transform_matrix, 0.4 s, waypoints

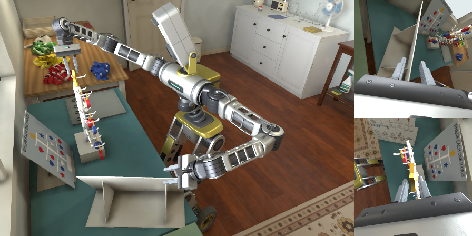R 490 -304 479, 9 41 -91, 97 -23 -1, 26. L 433 356 299, 33 -72 -61, -54 -67 51, 36. Base. Camera 833 878 1026, -52 -62 -58, -78 63 2
right matrix: 0.213 0.973 0.091 0.490 0.882 -0.232 0.411 -0.304 0.421 -0.008 -0.907 0.479; gripper: 0.026
left matrix: 0.773 -0.545 0.326 0.433 -0.166 -0.669 -0.725 0.356 0.613 0.506 -0.607 0.299; gripper: 0.036
base: 0.000 0.000 0.000

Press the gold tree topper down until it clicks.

right matrix: 0.212 0.973 0.093 0.492 0.878 -0.231 0.419 -0.291 0.429 -0.007 -0.903 0.450; gripper: 0.022
left matrix: 0.773 -0.544 0.326 0.432 -0.166 -0.669 -0.725 0.356 0.612 0.506 -0.607 0.299
